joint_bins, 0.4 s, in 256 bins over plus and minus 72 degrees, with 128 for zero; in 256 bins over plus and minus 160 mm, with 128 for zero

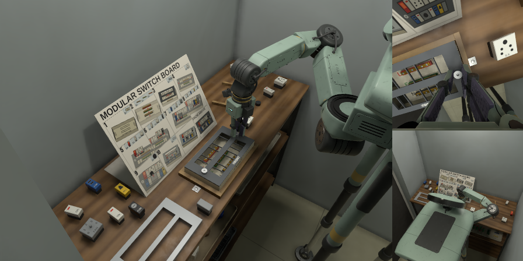R joints 64 110 -73 136 -64 88 94, 532 47 865, 0 -1 -100, -34 -94 1, 16. Torso joints 561. Base. Camera 235 741 1566, 41 -60 -69, -82 -57 1

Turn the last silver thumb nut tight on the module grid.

128 128 128 128 128 128 128 57 128 128 128 128
